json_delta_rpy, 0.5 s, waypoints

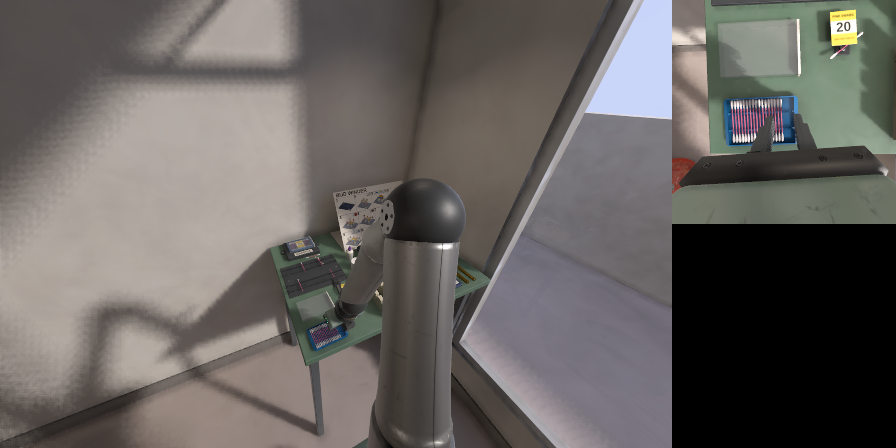R 433 -83 40, 37 2 -93, 6 -100 0, 28. Base. Camera 13 114 719, 77 -35 -53, -41 -91 0

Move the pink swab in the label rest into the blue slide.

{"arm": {"position": {"x": 87.0, "y": -75.0, "z": 14.2}, "rotation": {"roll": 4.9, "pitch": 16.1, "yaw": 26.7}, "grip": 0.72}, "base": {"forward": 0.1, "left": 0.1, "turn_left": 0.0}}
